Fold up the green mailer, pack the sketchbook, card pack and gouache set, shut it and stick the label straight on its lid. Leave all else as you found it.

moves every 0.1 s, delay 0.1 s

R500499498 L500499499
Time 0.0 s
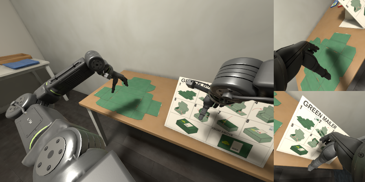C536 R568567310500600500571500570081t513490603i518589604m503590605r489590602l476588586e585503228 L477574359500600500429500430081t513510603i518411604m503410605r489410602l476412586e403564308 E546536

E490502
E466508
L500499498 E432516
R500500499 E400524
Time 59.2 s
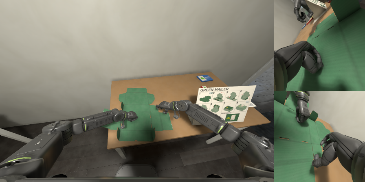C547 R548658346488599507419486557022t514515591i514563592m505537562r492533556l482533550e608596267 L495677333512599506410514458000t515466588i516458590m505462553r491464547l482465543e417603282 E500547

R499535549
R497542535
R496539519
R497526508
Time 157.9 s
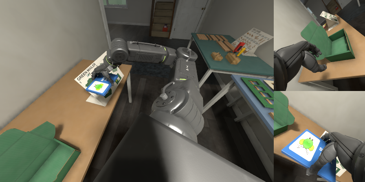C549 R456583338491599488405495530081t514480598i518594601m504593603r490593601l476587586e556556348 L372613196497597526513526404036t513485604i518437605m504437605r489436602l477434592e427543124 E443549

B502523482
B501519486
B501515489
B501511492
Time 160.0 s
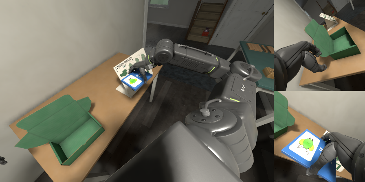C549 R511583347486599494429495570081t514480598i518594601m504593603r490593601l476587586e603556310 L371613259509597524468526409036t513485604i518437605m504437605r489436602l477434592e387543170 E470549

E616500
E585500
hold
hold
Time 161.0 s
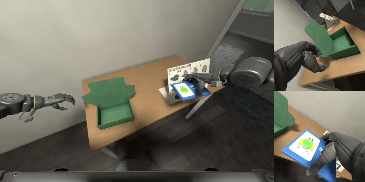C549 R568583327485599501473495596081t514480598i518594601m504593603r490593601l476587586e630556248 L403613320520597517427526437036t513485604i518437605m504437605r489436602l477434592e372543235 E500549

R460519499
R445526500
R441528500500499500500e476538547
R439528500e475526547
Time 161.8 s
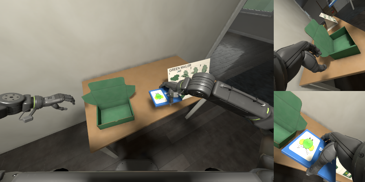C549 R537598327485599501473495596081t514480598i518594601m504593603r490593601l476587586e617573273 L403613320520597517427526437036t513485604i518437605m504437605r489436602l477434592e372542235 E500549

R440528499e460498547
R441529499500499500500e457496545
R441529499e453492544
R441529500e449491541
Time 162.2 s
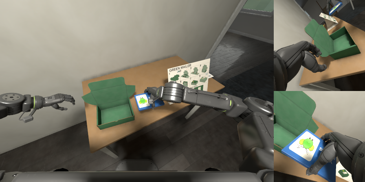C549 R516608327485599501472495596081t514480598i518594601m504593603r490593601l476587586e604573289 L403613320520597517427526437036t513485604i518437605m504437605r489436602l477434592e373542235 E500549

R442528500500499501500e445496535
R442528499e442499530
R442529499e441507523
R441529500501499500500e439513517
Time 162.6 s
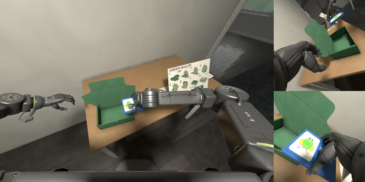C549 R496618328485599500471495596081t514480598i518594601m504593603r490593601l476587586e586571302 L403613320520597517427526437036t513485604i518437605m504437605r489436602l477434592e373542235 E500549

R441529500e439518510
R441528500e439519505
R444528500
R460528502
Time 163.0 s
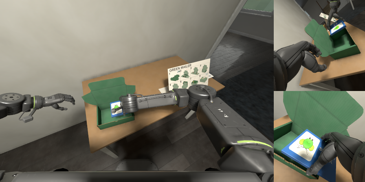C549 R476629328486599501470495595081t514480598i518594601m504593603r490593601l476587586e565576306 L403613320520597517427526437036t513485604i518437605m504437605r489436602l477434592e373542234 E500549

R478527506
R493527509
R499528509
R501533507
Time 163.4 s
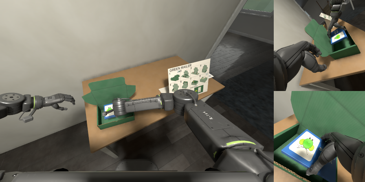C549 R465638330486599501470495595081t514480598i518594601m504593603r490593601l476587586e554582305 L404613320520597517427526437036t513485604i518437605m504437605r489436602l477434592e373542235 E500549

R501539503
R501543501
R502543499
R503536499
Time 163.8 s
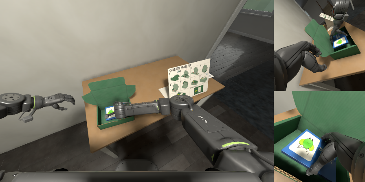C549 R464651331486599501470495595081t514480598i518594601m504593603r490593601l476587586e551589301 L403613320520597517427526437036t513485604i518437605m504437605r489436602l477434592e373542234 E500549

R503526499
R503515499
hold
hold
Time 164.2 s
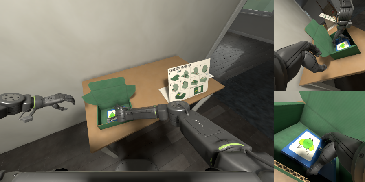C549 R464661331485599501470495595081t514480598i518594601m504593603r490593601l476587586e549594298 L403613320520597517427526437036t513485604i518437605m504437605r489436602l477434592e373542235 E500549

hold
Rt499502501i500494502m500497501r500497501
Rt499500500i500499500m499500500r500499500
Rt500499499i500501499m500501499r500501499l500501500
R501500500t498499499i500501499m500501499r500502499l500502499
Rt499498498i500502499m500502498r500502499l500503498
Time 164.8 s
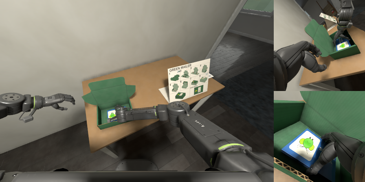C549 R464661331485599501470495595081t515479598i518596600m504595603r490595600l476587586e549594298 L403613320520597517427526437036t513485604i518437605m504437605r489436602l477434592e373542235 E500549

Rt499497498i500502498m500503498r500503498l500504497
Rt496494495i500507495m500508494r500507495l500509493
Rt497495496i499506496r500507495
Rt498497497r500506496
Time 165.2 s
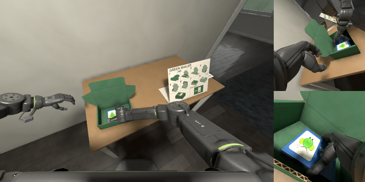C549 R464662332485599501470495595081t514475595i518599598m504599600r490598598l477590584e549594298 L403613320520597517427526437036t513485604i518437605m504437605r489436602l477434592e373542235 E500549

Rt501502501
R501490499t501503502r500501499l500503497
R501474499l500503497e505487509
R501458499e508480513
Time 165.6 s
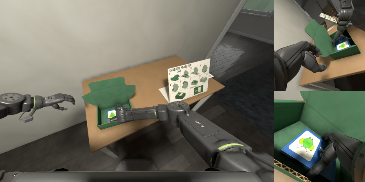C549 R464661332485599501470495595081t512474593i517603595m504604596r489604594l477596580e550594298 L403613320520597517427526437036t513485604i518437605m504437605r489436602l477434592e373542235 E500549

R501451498l499503497e509476514
R502447494l499503497e509476513
R504444488e510475513
R505451487l499503497
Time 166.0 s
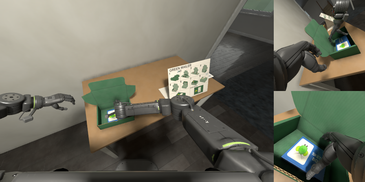C549 R465646331485599501470494595081t513475594i517603595m504604596r489604594l477597579e553587302 L403613320520597517427526437036t513485604i518437605m504437605r489436602l477434592e373542235 E500549

R504469490
R502486495
hold
hold
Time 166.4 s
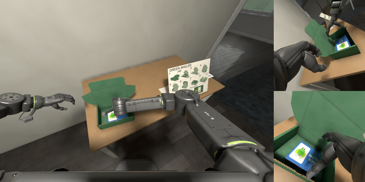C549 R465634328485599501470494595081t513475594i517603595m504604596r489604594l476598578e555582305 L403613320520597517427526437036t513485604i518437605m504437605r489436602l477434592e373542235 E500549

hold
hold
hold
R502499499
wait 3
R517484496500502500500e514490503 L501477499
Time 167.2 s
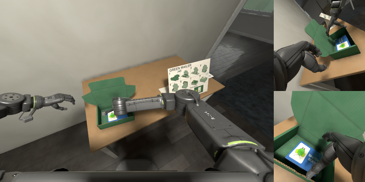C549 R466633328485599501470495595081t513475594i517603595m504604596r489604594l476599577e555582305 L403613320520597517427526437036t513485604i518437605m504437605r489436602l477434592e373542235 E500549

R533468493499505500500e527471509 L501454499e502485488
R545456490499507500500e536450513 L501436499e503482483
R549454489498508500500e536437512 L502432498e504484483
R550453489498508499500e534429508 L501432498e503488485
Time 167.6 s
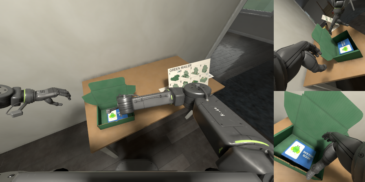C549 R476624326485599502476495597081t513475594i517603595m504604596r489604594l476599577e563574307 L403599320520597517426526437036t513485604i518437605m504437605r489436602l477434592e374538231 E500549

R549453490498508499500e534425502 L501436499e503491489
R549453490498508499500e533422494 L501455499e501497494
R550453490498508499500e533422486 L501476499e501499498
R550453489498508499500e533422477
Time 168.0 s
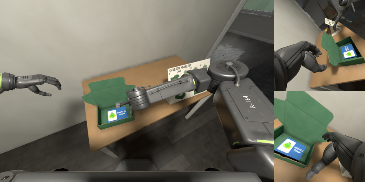C549 R492608323485599502485496599081t513475594i517603595m504604596r489604593l476599577e575550309 L403580320519597517427526437036t513485604i518437605m504437605r489436602l477434592e375534227 E500549

R550453489498508499500e534427469
R550453489498508499500e538440463
R550453489498508499500e542455458
R550453489498508499500e543461452
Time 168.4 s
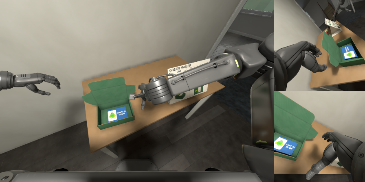C549 R509592320485599502494498600081t513475594i517603595m504604596r489604593l476599577e587526299 L403579320520597517427526437036t513485604i518437605m504437605r489436602l477434592e375534227 E500549

R547456490498508499500e540470452
R533468492e528481465
hold
R506494498
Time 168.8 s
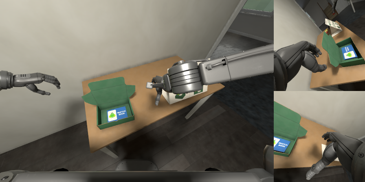C549 R522579317485599501502499600081t513475594i517603595m504604596r489604593l476599577e600515285 L403578320520597517427526437036t513485604i518437605m504437605r489436602l477434592e374534227 E500549

hold
hold
L501499498
B501499500
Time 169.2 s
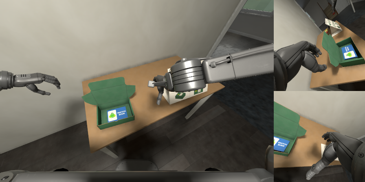C549 R523578317486599501502500600081t513475594i517603595m504604596r489604593l476599577e602515283 L403579320520597517427526437036t513485604i518437605m504437605r489436602l477434592e375534227 E500549

B502495502
B504488505
B507482507
B509476509
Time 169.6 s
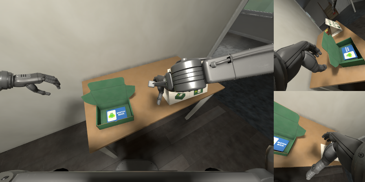C549 R524578317487599501502499600081t513475594i517603595m504604596r489604593l476599577e602515283 L404579320520596517427526437036t513485604i518437605m504437605r489436602l477434592e375534227 E500549

B511471511
B513465513
B516460515
B518455517
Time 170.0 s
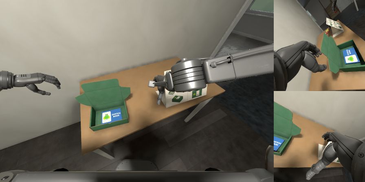C549 R524578317486599501502500600081t513475594i517603595m504604596r489604593l476599577e601515282 L403579320520597517427526437036t513485604i518437605m504437605r489436602l477434592e373534227 E500549

R502500499 B520450518
B521446520
B522443521
B524440523
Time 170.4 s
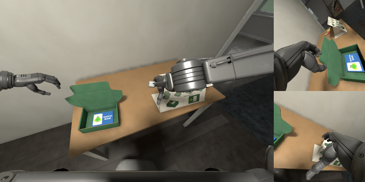C549 R523578317486599501502500600081t513475594i517603595m504604596r489604593l476599577e600515281 L403579320520597517427526437036t513485604i518437605m504437605r489436602l477434592e372534227 E500549

B525437524
B526434524
B527432525
B528432526
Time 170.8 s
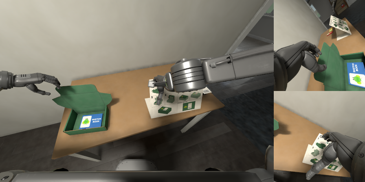C549 R523578317486599501502500600081t513475594i517603595m504604596r489604593l476599577e599515281 L403579320520597517427526437036t513485604i518437605m504437605r489436602l477434592e371534227 E500549

B528431526
B527431525
B527431526
B527433526
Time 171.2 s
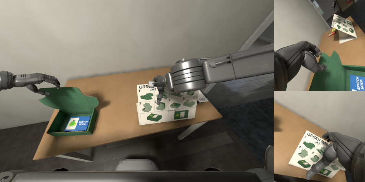C549 R523578317486599501502500600081t513475594i517603595m504604596r489604593l476599577e598515281 L403579320520597517427526437036t513485604i518437605m504437605r489436602l477434592e371534227 E500549

B527434525
B526436523
B524439523
B523442522
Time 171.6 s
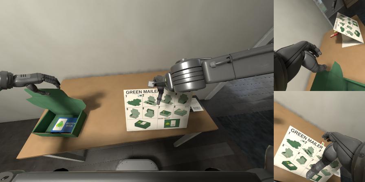C549 R523578317486599501502500600081t513475594i517603595m504604596r489604593l476599577e599515281 L403579320520597517427526437036t513485604i518437605m504437605r489436602l477434592e371534226 E500549

B522445520
B520449519
B518454517
B516459515
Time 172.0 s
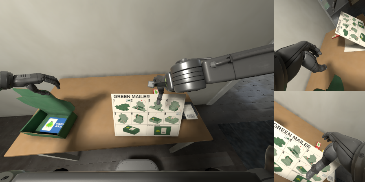C549 R523578317486599501502500600081t513475594i517603595m504604596r489604593l476599577e599515281 L403578320520597517427526437036t513485604i518437605m504437605r489436602l477434592e371534226 E500549

B514464514
B512469512
B510475509
B507481507
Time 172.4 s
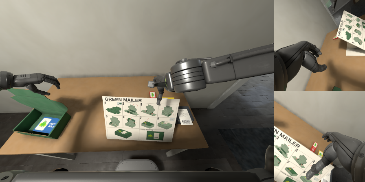C549 R523578317486599501502500600081t513475594i517603595m504604596r489604593l476599577e600515282 L403578320520597517427526437036t513485604i518437605m504437605r489436602l477434592e373533226 E500549

B505487505
B502493503
hold
hold
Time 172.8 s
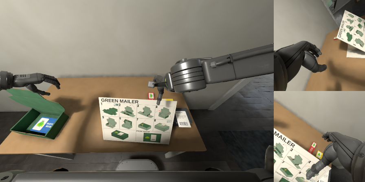C549 R523578317486599501502500600081t513475594i517603595m504604596r489604593l476599577e601514282 L403578320520597517426526437036t513485604i518437605m504437605r489436602l477434592e374533226 E500549

hold
hold
hold
hold
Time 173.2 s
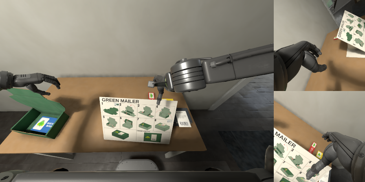C549 R523578317486599501502500600081t513475594i517603595m504604596r489604593l476599577e602515283 L403579320520597517427526437036t513485604i518437605m504437605r489436602l477434592e375534227 E500549

hold
hold
R516503514t500501501i500498502m499498502r500497502l500497503
R532507530t500503502i500495503m499496503r500495504l500496504
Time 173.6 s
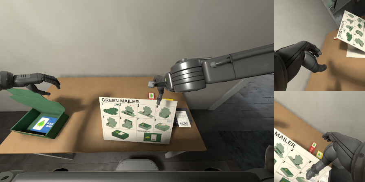C549 R523578317486599501502500600081t513475594i517603595m504604596r489604594l476599577e602515283 L403579320520597517427526437036t513485604i518437605m504437605r489436602l477434592e375534227 E500549

R545510541t500503502i500495503m500496503
R549511544t500503503i500496503m500495503r500496502
R548512545t500503502m500497502r500498501e522521485
R547513544t500503502e516518489
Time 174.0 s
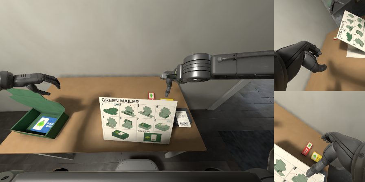C549 R537582331486599500502500600081t513479597i517598599m503599600r490598597l476595580e610522278 L403579320520597517427526437036t513485604i518437605m504437605r489436602l477434592e374534227 E500549

R545519543i500497501e512517493
R542527540t500506502i500495502m500497501e511525498
R536539534t500501500i501500500m500500501e508529503
R530549526t500499500i500502499m500501500
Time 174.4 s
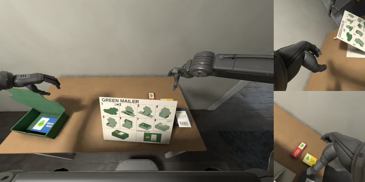C549 R551589346486599500502500600081t513483599i517595601m503597601r490598598l476595581e616529275 L403579320520597517427526437036t513485604i518437605m504437605r489436602l477434592e375534227 E500549

R523557519
R517561514
R513563511e497533512
R512564510
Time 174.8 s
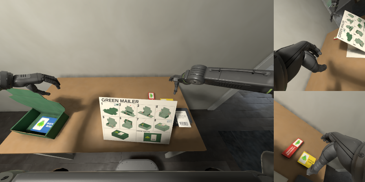C549 R559608353486599500502500600081t513481599i517597599m503598601r490598598l476595581e616539278 L403579320520597517427526437036t513485604i518437605m504437605r489436602l477434592e374534226 E500549

R512564510
R512564510
R511564510
R510561509500500500500
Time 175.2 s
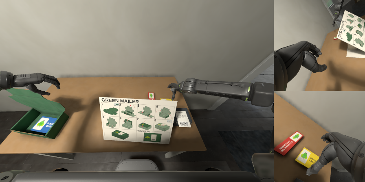C549 R563630357486599500502500600081t513481599i517597599m503598601r490598598l476595581e614550283 L403579320520597517427526437036t513485604i518437605m504437605r489436602l477434592e374533226 E500549

R507543506
R504522503
R501506500501500500500
hold
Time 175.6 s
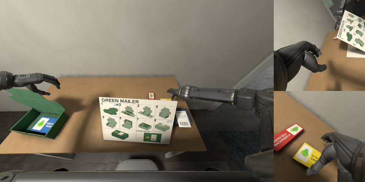C549 R565644359486599500502501600081t513481599i517597599m503598601r490598598l476595581e611559286 L403579320520597517427526437036t513485604i518437605m504437605r489436602l477434592e374533226 E500549

hold
hold
R500500500
R501503500e498499502
R503517500e494508505
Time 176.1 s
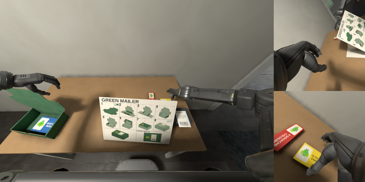C549 R565644359486599500502500600081t513481599i517597599m503598601r490598598l476595581e611559286 L403579320520597517427526437036t513485604i518437605m504437605r489436602l477434592e374534226 E500549

R505531499e492517505
R505537499e491523504
R503533499e491521504
R502528499
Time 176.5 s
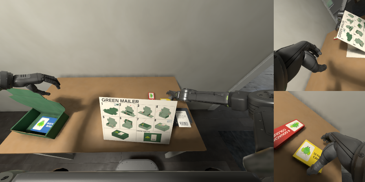C549 R566652359486599500502500600081t513481599i517597599m503598601r490598598l476595581e609564287 L403579320520597517427526437036t513485604i518437605m504437605r489436602l477434592e374534226 E500549

R501524499
R500516499
hold
hold
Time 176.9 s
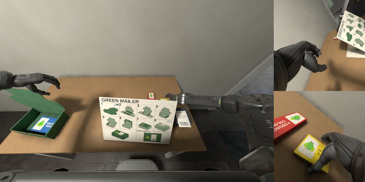C549 R567661359486599500502500600081t513481599i517597599m503598601r490598598l476595581e606569288 L403578320520597517427526437036t513485604i518437605m504437605r489436602l477434592e374533226 E500549

R501500499
R501500499500500501500
hold
hold
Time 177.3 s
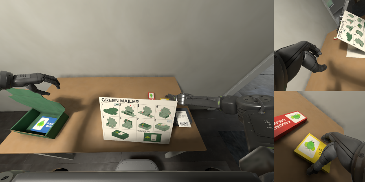C549 R567661359486599500502500600081t513481599i517597599m503598601r490598598l476595581e606570288 L403578320520597517427526437036t513485604i518437605m504437605r489436602l477434592e374533226 E500549

hold
Rt500506503i500495503m500494503r500494503l501490507
Rt500512505i500489505m500488504r500489504l501486509
Rt500512505i500489506m500487504r500488504l501487508
Rt500512503i500489503m500489502r500490502l500491504
